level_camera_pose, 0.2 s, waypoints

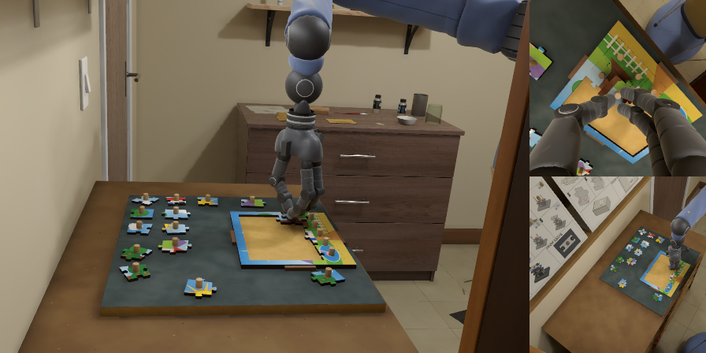R 92 432 1165, 0 100 0, 74 0 -67, 3, tips 0 -14 177, 15 13 178, -15 10 177. Base. Camera 510, 2 30 95, 100 -7 0
R523608541500600500574500433003t500500500i500500500m500500500 B500500500

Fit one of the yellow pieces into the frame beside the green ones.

R523611540500600499569499427000t500502499i500497499
